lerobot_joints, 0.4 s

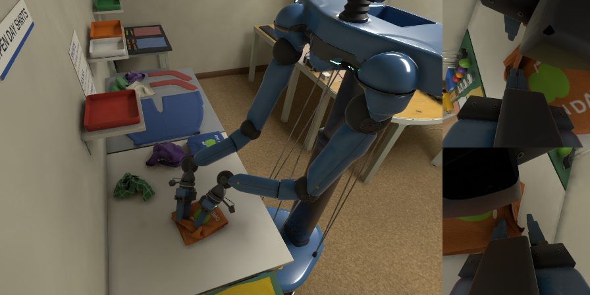R joints -10 15 67 42 -57 -140, 587 -1 44, 35 63 -69, 58 43 69, 44. L joints -37 6 79 -43 -67 1, 533 55 47, 64 31 -70, -47 -56 -68, 3. Torso joints 741. Base. Camera 659 623 1023, -26 -68 -68, -94 33 3
{"right_j1.pos": -9.8, "right_j2.pos": 14.6, "right_j3.pos": 66.7, "right_j4.pos": 42.5, "right_j5.pos": -56.8, "right_j6.pos": -140.2, "right_grip.pos": 47, "left_j1.pos": -36.5, "left_j2.pos": 5.6, "left_j3.pos": 79.4, "left_j4.pos": -43.5, "left_j5.pos": -66.8, "left_j6.pos": 0.9, "left_grip.pos": 3, "t1.pos": 741.0, "forward.pos": 0.0, "left.pos": 0.0, "turn_left.pos": 0.0}

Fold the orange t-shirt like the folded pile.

{"right_j1.pos": -9.8, "right_j2.pos": 14.7, "right_j3.pos": 66.5, "right_j4.pos": 42.5, "right_j5.pos": -56.7, "right_j6.pos": -140.3, "right_grip.pos": 47, "left_j1.pos": -30.6, "left_j2.pos": 3.9, "left_j3.pos": 89.0, "left_j4.pos": -29.2, "left_j5.pos": -68.1, "left_j6.pos": -15.9, "left_grip.pos": 0, "t1.pos": 740.9, "forward.pos": 0.1, "left.pos": 0.1, "turn_left.pos": 0.0}
